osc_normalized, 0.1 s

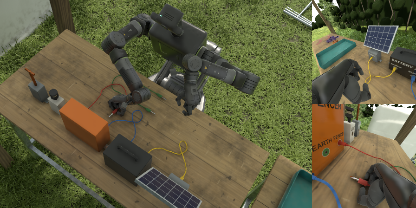R 598 -45 -4, 37 -4 -93, -11 -99 0, 15, tips 17 26 106, 17 68 107, 6 44 74, -10 40 66, -21 39 59. L 518 280 247, 32 -19 -93, -50 -87 0, 15, tips 17 -26 106, 17 -68 108, 7 -43 74, -10 -40 66, -22 -39 60. Base. Camera 1232 537 1527, -45 -24 -86, -56 83 6

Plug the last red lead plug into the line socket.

[0.003, -0.001, 0.006, -0.007, 0.001, -0.007, 0.77, 0.000, 0.016, 0.000, 0.001, -0.015, 0.000, 0.000, 0.000, 0.000, 0.000, 0.000, 0.000, 0.000, 0.000, 0.000, 0.000, 0.000, 0.000, 0.000, 0.000, 0.000, 0.69, 0.000, 0.000, 0.000, 0.000, 0.000, 0.000, 0.000, 0.000, 0.000, 0.000, 0.000, 0.000, 0.000, 0.000, 0.000, 0.000, 0.000, 0.000]
